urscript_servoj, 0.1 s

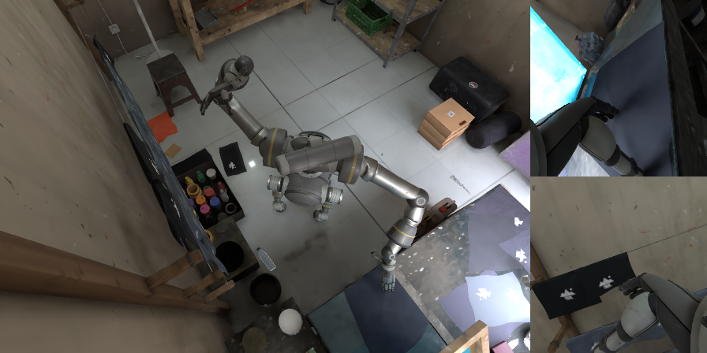R joints 89 124 39 105 101 -104 105, 352 -364 1411, 88 19 -44, 28 -95 15, 81, tips 13 -10 103, 18 89 104, 3 90 105, -11 90 102, -24 88 86. L joints 78 77 -80 91 13 -29 64, 638 508 594, 3 30 -95, -100 0 -4, 81, tips 13 10 103, 18 -89 104, 3 -90 105, -11 -90 102, -24 -88 86. Torso joints 83. Camera 953 -10 2253, -42 -13 -90, -24 97 -3
servoj([1.5581, 2.1668, 0.6756, 1.8397, 1.7639, -1.8065, 1.8289]) # right
rq_move(0) # right
set_thumb([0.013, -0.010, 0.103]) # right
set_index([0.018, 0.089, 0.104]) # right
set_middle([0.003, 0.090, 0.105]) # right
set_ring([-0.011, 0.090, 0.102]) # right
set_little([-0.024, 0.088, 0.086]) # right
servoj([1.3698, 1.3354, -1.4011, 1.5810, 0.2288, -0.5006, 1.1185]) # left
rq_move(0) # left
set_thumb([0.013, 0.010, 0.103]) # left
set_index([0.018, -0.089, 0.104]) # left
set_middle([0.003, -0.090, 0.105]) # left
set_ring([-0.011, -0.090, 0.102]) # left
set_little([-0.024, -0.088, 0.086]) # left
set_torso([0.083])

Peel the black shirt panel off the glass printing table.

servoj([1.5543, 2.1693, 0.6762, 1.8415, 1.7649, -1.8035, 1.8323]) # right
servoj([1.3469, 1.3053, -1.3935, 1.5381, 0.1966, -0.4830, 1.1434]) # left
set_thumb([0.013, 0.011, 0.103]) # left
set_index([0.018, -0.088, 0.105]) # left
set_middle([0.004, -0.090, 0.106]) # left
set_ring([-0.010, -0.090, 0.102]) # left
set_little([-0.023, -0.087, 0.086]) # left
